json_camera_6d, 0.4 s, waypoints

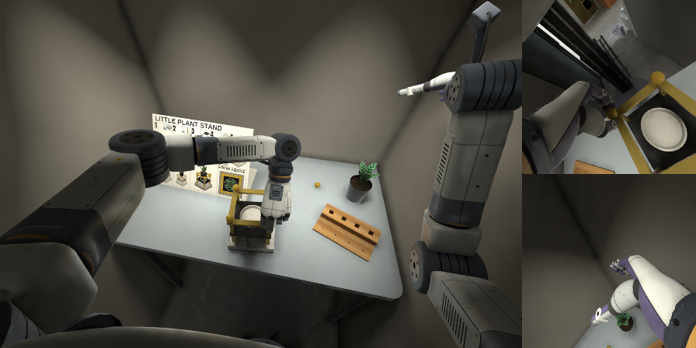R 386 -199 509, -19 -22 96, 97 -18 16, 96, tips 15 -12 123, 21 106 124, 4 106 125, -13 107 122, -28 104 102. L 25 135 630, 1 66 75, 19 -74 65, 18, tips 15 -29 124, 24 -63 125, 6 -62 125, -10 -42 58, -21 -41 53. Base. Camera 1570, 0 -66 -75
{"right": {"position": [0.386, -0.199, 0.509], "rotation": [-0.137, -0.960, -0.244, 0.971, -0.178, 0.157], "gripper": 0.096, "thumb": [0.015, -0.012, 0.123], "index": [0.021, 0.106, 0.124], "middle": [0.004, 0.106, 0.125], "ring": [-0.013, 0.107, 0.122], "little": [-0.028, 0.104, 0.102]}, "left": {"position": [0.025, 0.135, 0.630], "rotation": [-0.981, -0.136, 0.140, 0.194, -0.737, 0.648], "gripper": 0.018, "thumb": [0.015, -0.029, 0.124], "index": [0.024, -0.063, 0.125], "middle": [0.006, -0.062, 0.125], "ring": [-0.010, -0.042, 0.058], "little": [-0.021, -0.041, 0.053]}, "base": [0.000, 0.000, 0.000]}

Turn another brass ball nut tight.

{"right": {"position": [0.386, -0.199, 0.509], "rotation": [-0.138, -0.960, -0.243, 0.971, -0.179, 0.157], "gripper": 0.096, "thumb": [0.015, -0.012, 0.123], "index": [0.021, 0.106, 0.124], "middle": [0.004, 0.106, 0.125], "ring": [-0.013, 0.107, 0.122], "little": [-0.028, 0.104, 0.102]}, "left": {"position": [0.025, 0.134, 0.630], "rotation": [-0.569, -0.615, 0.547, 0.823, -0.425, 0.378], "gripper": 0.002, "thumb": [0.014, -0.035, 0.123], "index": [0.024, -0.060, 0.125], "middle": [0.006, -0.058, 0.124], "ring": [-0.010, -0.042, 0.058], "little": [-0.021, -0.041, 0.052]}, "base": [-0.001, 0.000, 0.000]}
